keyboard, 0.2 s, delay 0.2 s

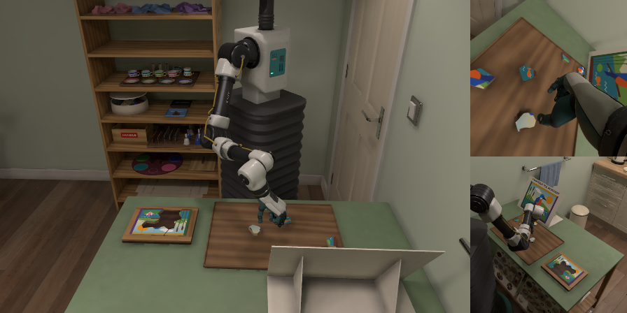R 118 833 1029, -17 99 3, 98 17 -14, 35, tips 15 12 125, 15 81 125, 6 44 74, -10 40 66, -22 39 59. Base. Camera 898, 0 48 88, 100 1 0

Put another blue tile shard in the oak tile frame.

> d35 r9 s8 k1 l2 x7
